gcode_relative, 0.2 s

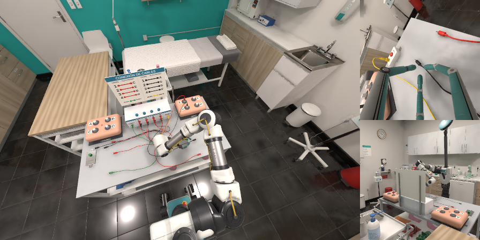R 513 -201 44, 9 -76 -64, -9 63 -77, 26, tips 0 -19 199, 17 10 200, -17 10 200. Base. Camera 145 -23 975, 53 -15 -84, -27 -96 0

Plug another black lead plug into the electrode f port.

G91 G1 X0.0 Y0.0 Z0.0 A0.0 B0.0 C0.0 S23.1
M100 (thumb) 0.0 -5.0 0.0
M100 (index) -4.1 -3.8 0.1
M100 (middle) 3.9 -2.5 0.0
